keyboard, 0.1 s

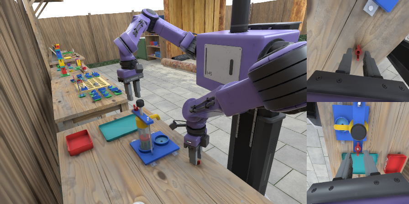R -110 272 688, 0 100 0, -74 0 -67, 30. L 119 494 532, 0 100 0, 62 0 78, 30. Base. Camera 525, -4 41 91, 100 10 0

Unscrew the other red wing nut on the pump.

R> f11 s1 L> a2 r17 s5 q5
